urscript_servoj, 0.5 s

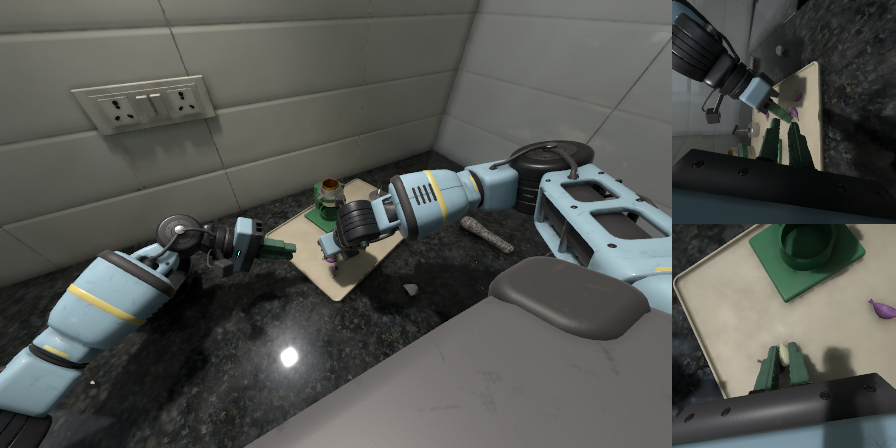R joints 107 48 -107 115 -131 65 79, 520 -214 20, 46 1 -89, 2 -100 -1, 14. L joints 81 15 -64 75 -71 61 -150, 508 -91 98, -21 -86 -46, 4 46 -88, 13. Torso joints 440. Base. Head -27 45. Camera 167 -37 514, 63 -32 -71, -46 -89 0
servoj([1.8734, 0.8364, -1.8667, 2.0083, -2.2835, 1.1273, 1.3839]) # right
rq_move(223) # right
servoj([1.4154, 0.2604, -1.1083, 1.3168, -1.2356, 1.0719, -2.6161]) # left
rq_move(225) # left
set_torso([0.440])
set_base([0.000, 0.000, 0.0000])
set_head([-0.4728, 0.7853])

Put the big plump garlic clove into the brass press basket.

servoj([1.9852, 0.8726, -1.8214, 2.0349, -2.1709, 1.1678, 1.3173]) # right
rq_move(227) # right
servoj([1.4134, 0.2595, -1.1086, 1.3137, -1.2349, 1.0722, -2.6189]) # left
